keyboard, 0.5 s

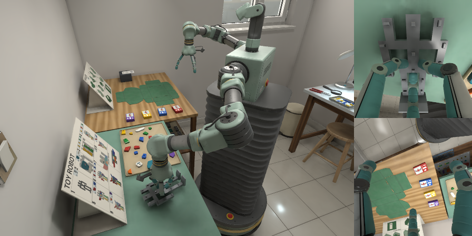R 73 438 1330, 0 100 0, -55 0 -83, 142, tips 0 -82 147, 71 41 147, -71 41 147. L -71 709 561, 0 100 -1, -88 1 47, 20, tips 0 19 146, 16 -9 146, -15 -8 146. Base. Camera 748, -1 54 84, 100 1 0

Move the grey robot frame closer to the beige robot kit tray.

L> a3 f19 w14 x15
